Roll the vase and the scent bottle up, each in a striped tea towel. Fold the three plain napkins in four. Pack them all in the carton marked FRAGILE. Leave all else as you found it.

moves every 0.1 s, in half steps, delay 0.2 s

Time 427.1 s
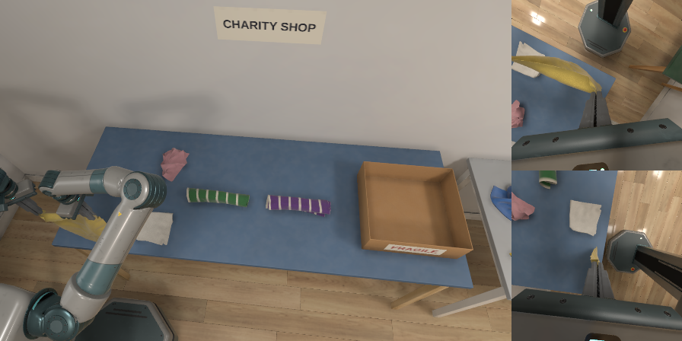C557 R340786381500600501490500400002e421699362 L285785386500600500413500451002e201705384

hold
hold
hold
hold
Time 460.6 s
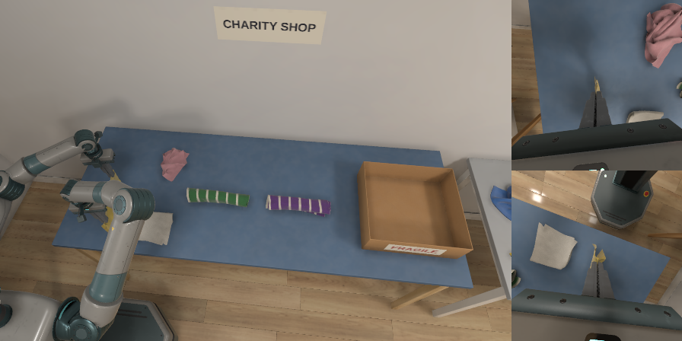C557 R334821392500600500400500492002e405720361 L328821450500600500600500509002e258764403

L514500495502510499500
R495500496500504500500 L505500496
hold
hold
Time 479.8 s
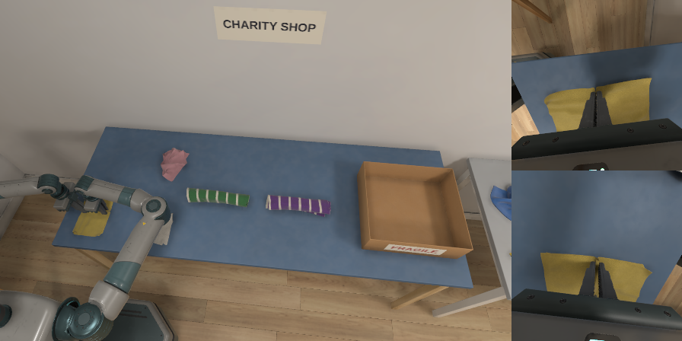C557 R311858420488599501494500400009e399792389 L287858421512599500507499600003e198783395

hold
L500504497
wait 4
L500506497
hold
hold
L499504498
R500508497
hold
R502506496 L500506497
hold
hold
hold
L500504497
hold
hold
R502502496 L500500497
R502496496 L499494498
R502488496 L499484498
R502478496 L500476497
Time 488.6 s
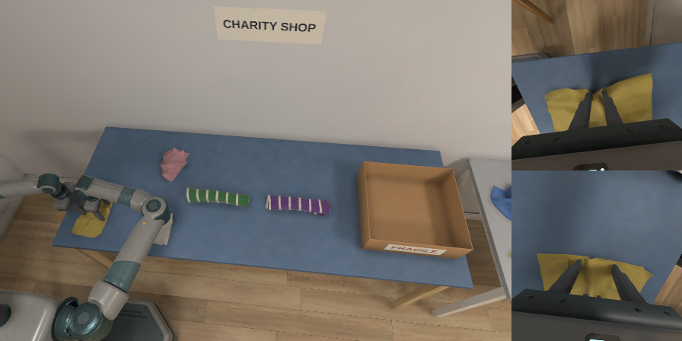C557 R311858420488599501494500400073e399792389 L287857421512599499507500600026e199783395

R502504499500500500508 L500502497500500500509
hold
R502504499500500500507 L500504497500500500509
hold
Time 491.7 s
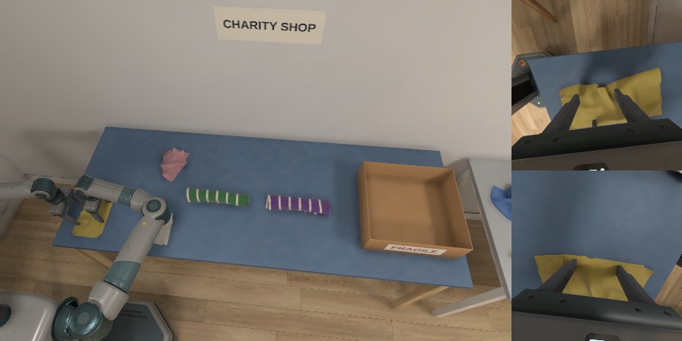C557 R311858420488599500494500400095e399792389 L287854413512599499506500600084e196781393

hold
L502504499
hold
hold
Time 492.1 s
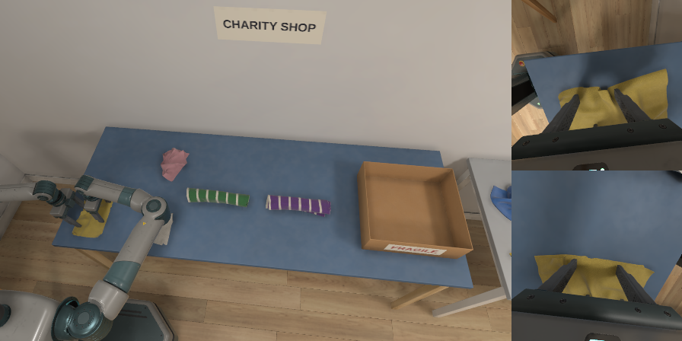C557 R311858420488599500494500400095e399792389 L287857412512599499506500600084e196783393

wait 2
L502502499
hold
L502504499
L502504499500500500507
L502504499
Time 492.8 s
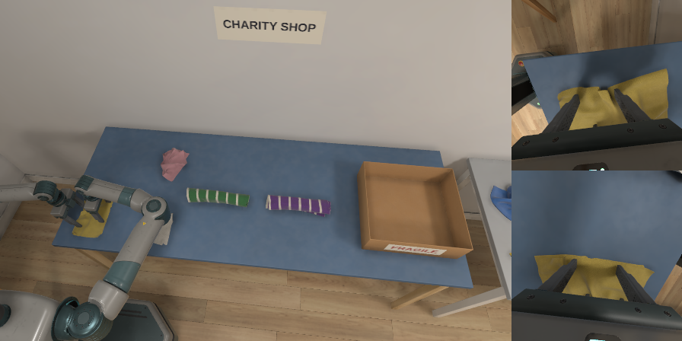C557 R311858420488599500494500400095e399792389 L287857412512599499506500600084e196784394

L502506499
hold
L502504499
hold
L502502499
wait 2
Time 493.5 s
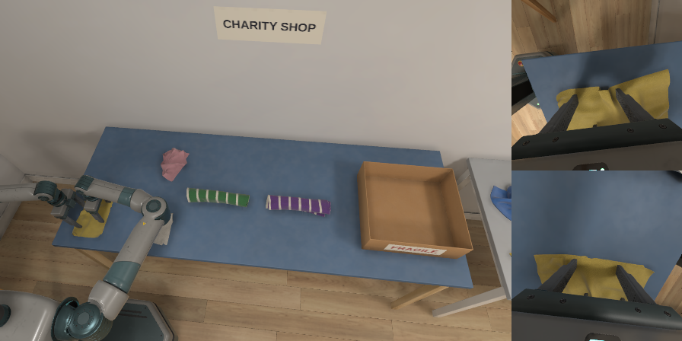C557 R311858420488599501494500400095e399792389 L287858412512599499506500600091e197784394

hold
hold
L500504497
hold
L500502497
hold
hold
hold
L500504497
hold
hold
L500502497
hold
hold
L500504497
hold
hold
L500502497
hold
hold
L500504497
hold
hold
hold
L500502497
hold
hold
L500504497
hold
hold
hold
L500502497
hold
hold
L500504497
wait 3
L500502497
hold
hold
L502504499500500500507
hold
L500502500
hold
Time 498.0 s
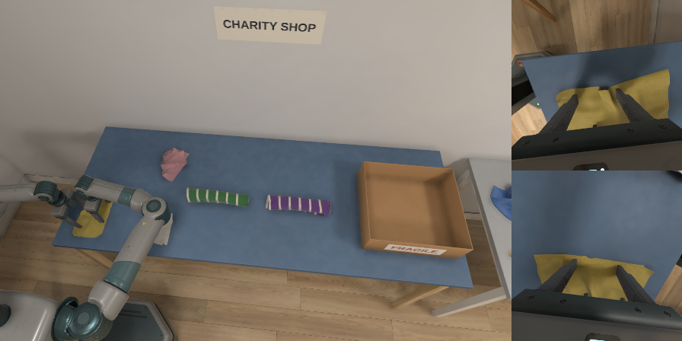C557 R311858420488599500494500400095e399792389 L287858412512599499506500600098e196784394

hold
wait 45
L502502499500498500507
hold
L500502500500500500500
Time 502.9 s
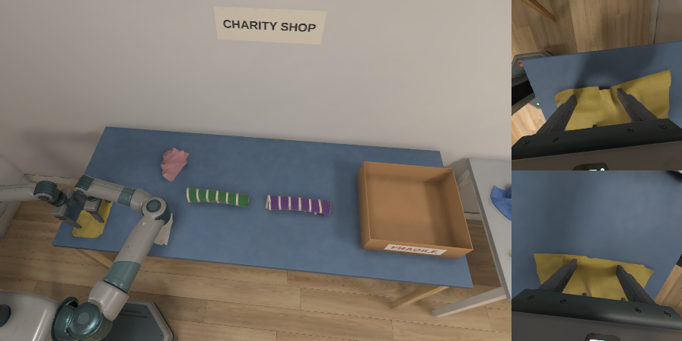C557 R311858420488599500494500400095e399792389 L287858413512599499506500600098e196784394

hold
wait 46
L502500499500500500507
hold
L500500500500500500507
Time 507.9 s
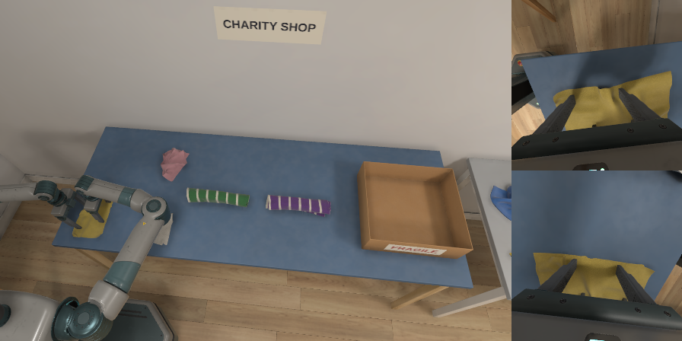C557 R311858420488599500494500400095e399792389 L287858413512599499506500600110e196784394

L500502500
L500502500500500500507
L501504502
hold
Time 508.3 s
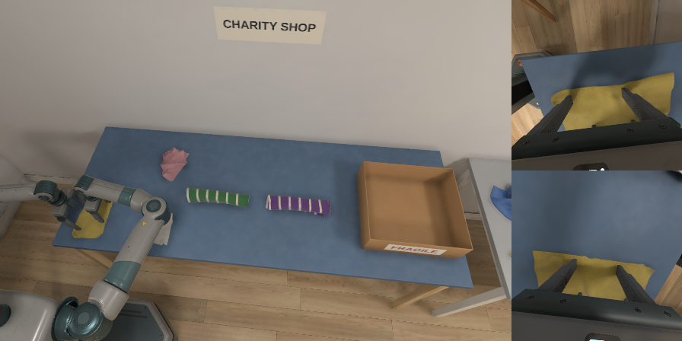C557 R311858420488599500494500400095e399792389 L287858413512599499506500600126e196784394

hold
hold
hold
R502500499 L502498499500500500497
R502496499500500500497 L502494499500500500495
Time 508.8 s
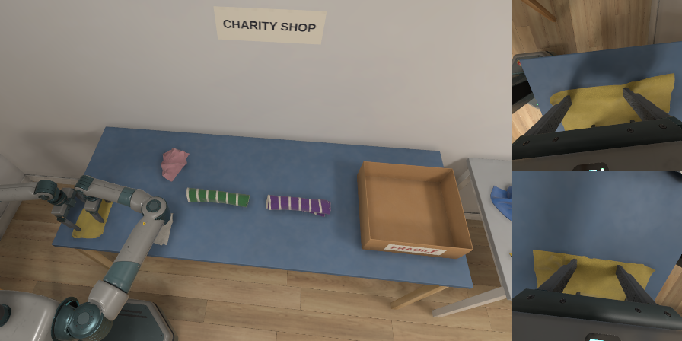C557 R311858420488599501494500400095e399792389 L287858413512599499506500600126e197784394

R502490499 L500486500
R500484497500502500491 L501480502500500500490
R500482497 L501480504500500500489
R500486497500500500490 L500486507500500500479
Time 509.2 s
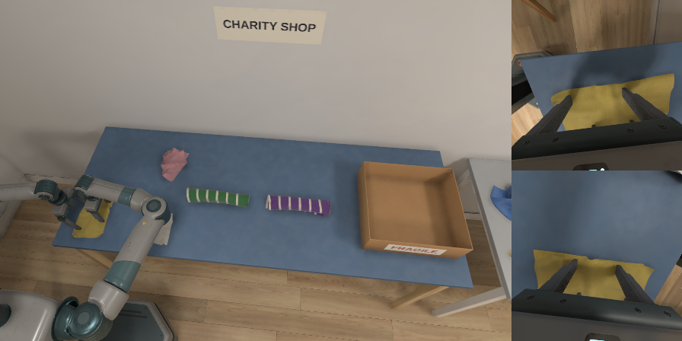C557 R311857420488599500494500400085e399792389 L287857414512599499506500600111e197783394

R500490500500498500500 L501492514
R500492500500498500489 L501496522500498500481
R501494502500498500500 L500498527
R501496502500498500492 L502498526501496502485
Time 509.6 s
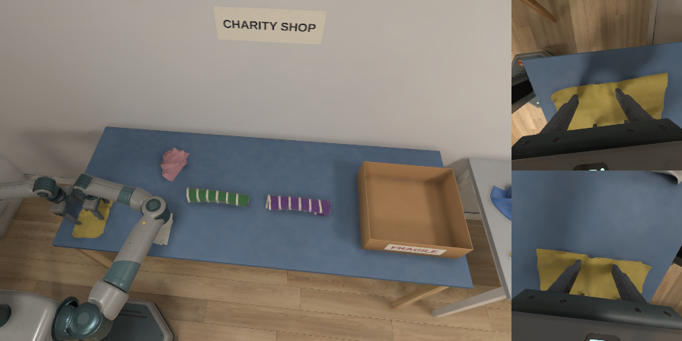C557 R311855420488599500494500400075e399791389 L287854415512599499506500600090e197782394

L501498522
R502500499501498502500 L502500513
R502506499 L501506504
R502512499500498500500 L500512500
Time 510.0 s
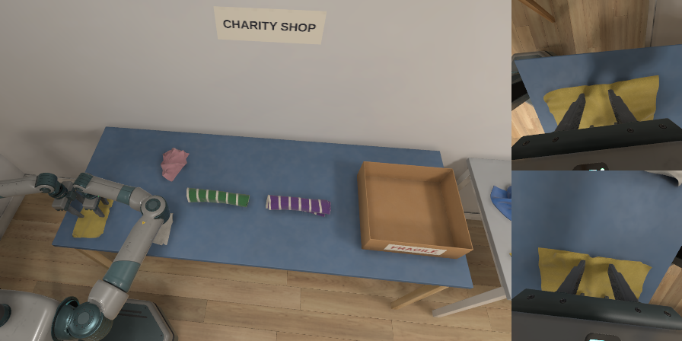C557 R311854420488599500495500400056e398790389 L287854421512599499504500600056e199782395

R500514497 L502514499
R500514497 L502514499
hold
hold
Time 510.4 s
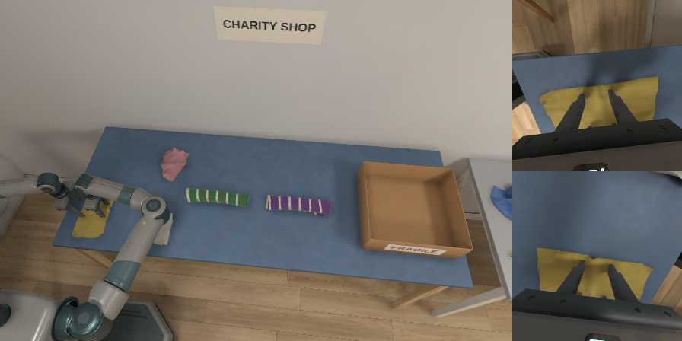C557 R311856421488599500496500400056e398792389 L287856421512599499504500600056e199784395

hold
hold
R500502497 L500502497
R499504498 L500504497
R499506498 L500506497
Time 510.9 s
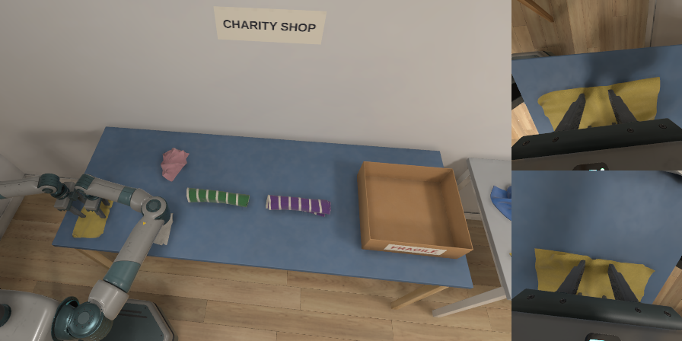C557 R311857420488599500496500400056e398792389 L287857421512599500504500600056e199784395

R499506498500500500490 L502506499500500500490
R502506499500500500490 L502506499500500500490
R502506499500500500490 L502506499500500500495
R502506499500500500496
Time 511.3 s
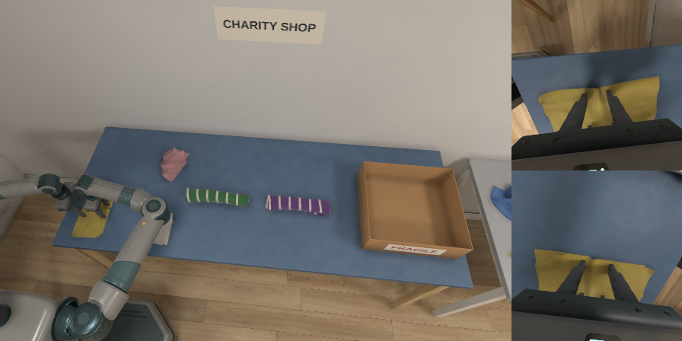C557 R311858420488599500496500400046e398793389 L287858421512599500504500600046e199785395

hold
hold
R502506499500500500490 L500506500500500500490
R502506499500500500490 L500506500500500500490
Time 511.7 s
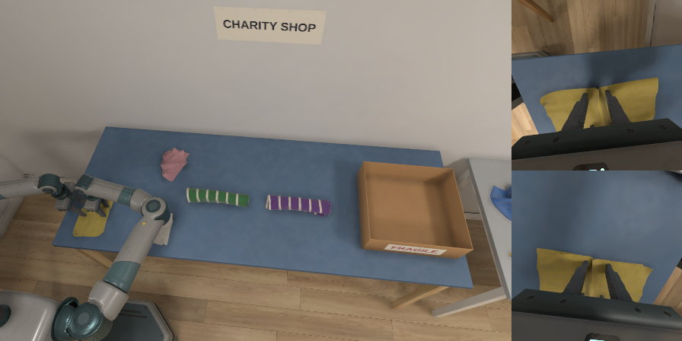C557 R311858420488599500496500400042e398793389 L287858421512599500504500600041e199785395

R502506499500500500495 L499506498500500500496
hold
hold
R502504499
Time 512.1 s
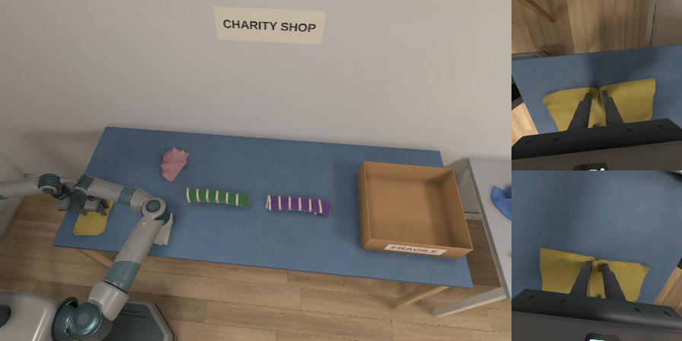C557 R311858420488599501496500400027e398793389 L287858421512599500504500600028e199785395

R502504499500500500490 L500504497500498500490
R502506499500500500490 L500504497500498500490
R502506499500500500496 L502506499500500500496
hold
R500504497
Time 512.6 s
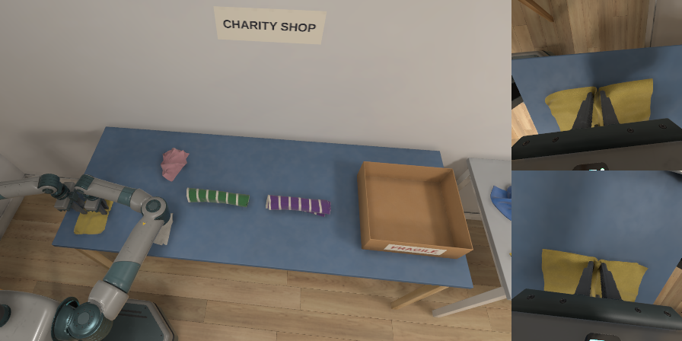C557 R311858420488599500496500400014e398793389 L287858421512599500503500600018e199785395

L499504498
R500506497498500501493 L499504498499500498493
R502506499498500501493 L500506497500500500493
R502506499 L500506497500500500495
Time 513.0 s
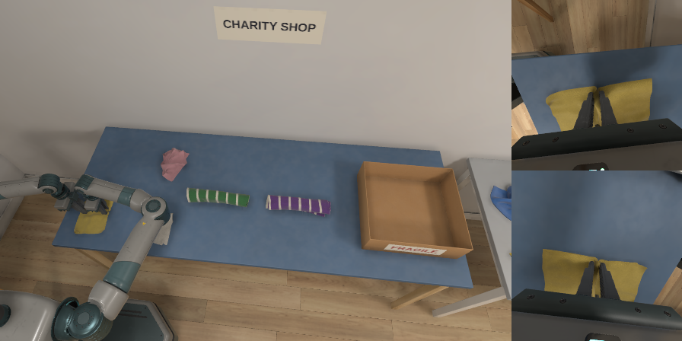C557 R311858420488599500496500400006e398793389 L287858421512599500504500600005e199785395

hold
hold
hold
hold
hold
R502504499
hold
R502506499 L500508497
hold
L500506497
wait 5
L500508497
hold
L500506497
hold
hold
hold
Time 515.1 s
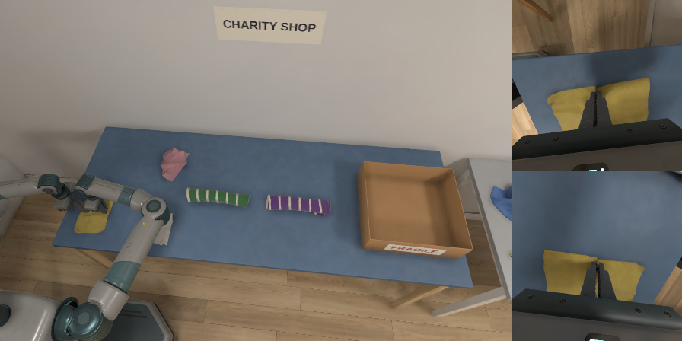C557 R311858420488599500496499400005e398793389 L287858421512599500504500600003e199785395

hold
L500508497
hold
L500506497
hold
hold
hold
L500508497
hold
L500506497
hold
hold
hold
L500508497
hold
L500506497
hold
hold
hold
L500508497
hold
L500506497
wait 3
L500508497
hold
L500506497
hold
hold
R502502499 L500502497
R502496499 L500498497
R502488499 L500488497
R500480497502500499495 L500480497
R500472497 L500472497
R500468497 L499468496
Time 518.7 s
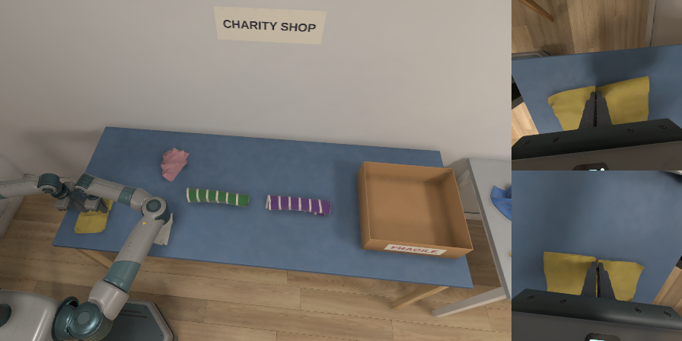C557 R311856421488599500496499400003e398792389 L287856421512599499504500600003e199784395

R500470497 L500468497
R499472498 L500472497
R500478500 L502478499
R502482499 L502484499
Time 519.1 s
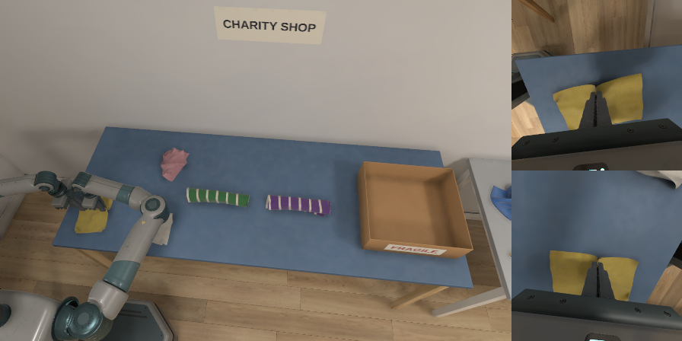C557 R311852420488599500496500400003e398790389 L287851421512599500504500600003e198782395

L502490499
hold
R500498497
L500498497
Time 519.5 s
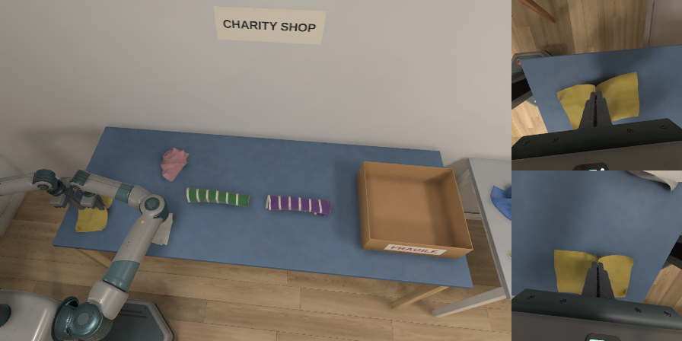C557 R311849420488599500496500400003e398788389 L287849421512599499504500600003e199781395

hold
R500498497501500502500 L500496497
R502490499 L500490497
R502480499 L500480497499498498500
R502468499 L502468499
R500458497 L502456499
R500450497 L502448499
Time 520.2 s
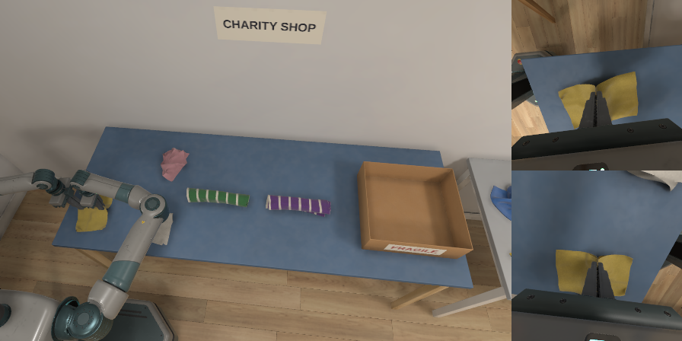C557 R311847421487599501496500400003e398786389 L287847421512599499503500600003e198779394

R500444497 L500446497
R502444496 L500444497e504470499
R500444497 L500444497e503466498
R500442493 L500442493500502500500
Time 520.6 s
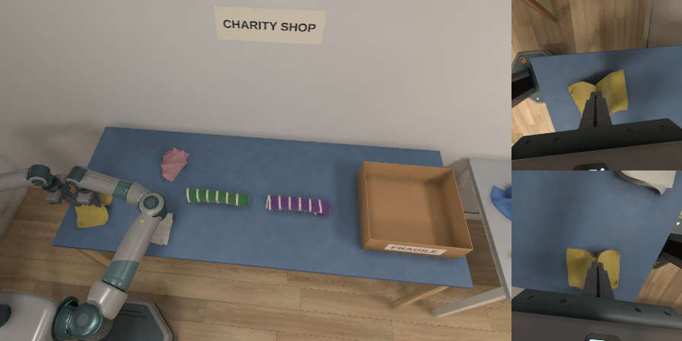C557 R311838420487599501496500400003e398781389 L287838421513599499503500600003e198774394

R499442486500502500500e494464499 L500442487
R498444477500504500500e496462498 L497444480500504500500
R496448468500504500500 L494450472
R494464462 L494462465500504500500
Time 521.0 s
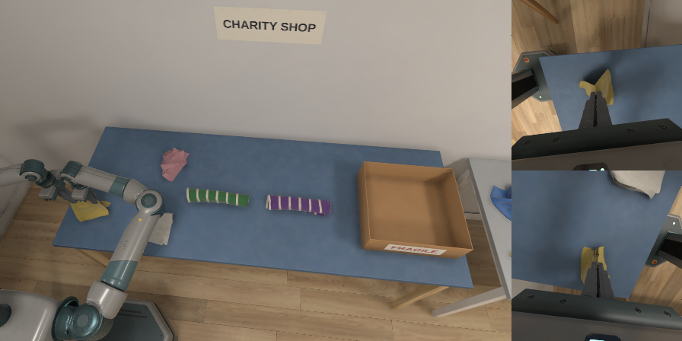C557 R311828419487599501496500400003e398774389 L287828420513599499504501600003e198768393

R492478459500502500500 L493478460
R491490454 L492490456
R490494450498502501500 L490494453500502500500
R490496443498502501500 L491496447
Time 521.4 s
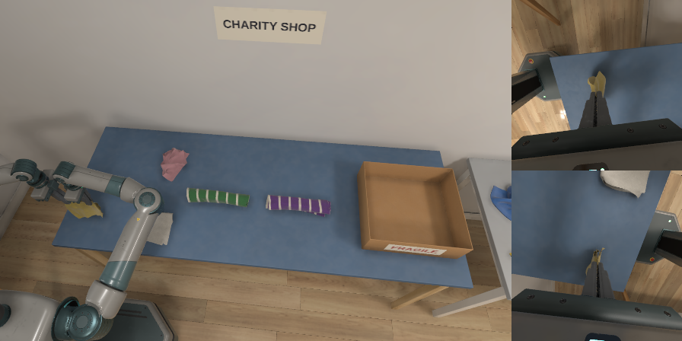C557 R310822413488599502494501400003e398771388 L286822414513599499506500600003e196766391

R490498440 L490496443500502500500
R491498437500502500500 L490498440498502501500
R491498437 L490498440498502501500
R490498440500502500500 L490498440e487490490
